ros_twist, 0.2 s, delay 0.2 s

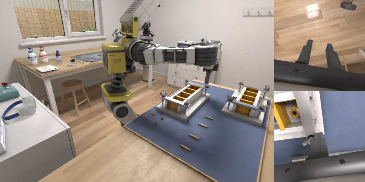R 423 -313 109, -1 0 -100, 86 51 -1, 0. L 330 351 200, 0 0 -100, -100 2 0, 32. Base. Camera -309 -953 452, 35 83 -42, 92 -39 1

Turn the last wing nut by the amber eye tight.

right_twist: {linear: {x: 0.004, y: -0.013, z: 0.053}, angular: {x: -0.01, y: -0.03, z: 0.01}}
right_gripper: {position: 0.040}
left_twist: {linear: {x: 0.000, y: 0.000, z: 0.000}, angular: {x: 0.00, y: 0.00, z: 0.00}}
left_gripper: {position: 0.032}
cmd_vel: {linear: {x: 0.000, y: 0.000}, angular: {z: 0.00}}
